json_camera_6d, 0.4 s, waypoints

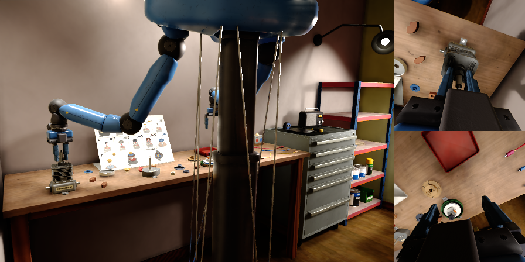R 114 -27 1825, -1 99 15, 97 -2 23, 94. L -600 119 1236, -2 99 15, -77 9 -63, 28. Base. Camera 464, 1 -99 -15
{"right": {"position": [0.114, -0.027, 1.825], "rotation": [-0.228, -0.151, 0.962, 0.974, -0.024, 0.227], "gripper": 0.094}, "left": {"position": [-0.600, 0.119, 1.236], "rotation": [0.640, 0.128, -0.757, -0.768, 0.086, -0.635], "gripper": 0.028}, "base": [0.000, 0.000, 0.000]}

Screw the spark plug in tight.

{"right": {"position": [0.114, -0.027, 1.825], "rotation": [-0.228, -0.151, 0.962, 0.974, -0.024, 0.227], "gripper": 0.094}, "left": {"position": [-0.600, 0.118, 1.236], "rotation": [0.638, 0.129, -0.759, -0.770, 0.085, -0.633], "gripper": 0.000}, "base": [0.000, 0.000, 0.000]}
